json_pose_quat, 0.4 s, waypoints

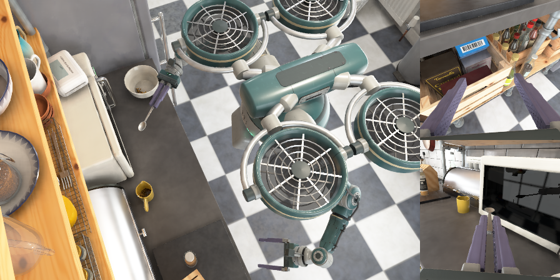R 383 -276 1050, 77 63 -10, 64 -77 -1, 9. L 218 369 865, 66 -44 -61, -46 -88 13, 80. Camera 469 435 2260, -17 -37 -91, -92 40 1
{"right": {"position": [0.383, -0.276, 1.050], "rotation": [0.229, -0.700, -0.249, -0.629], "gripper": 0.009}, "left": {"position": [0.218, 0.369, 0.865], "rotation": [0.162, 0.878, -0.189, 0.409], "gripper": 0.080}}

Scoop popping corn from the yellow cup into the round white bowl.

{"right": {"position": [0.426, -0.185, 1.065], "rotation": [0.245, -0.721, -0.315, -0.566], "gripper": 0.000}}
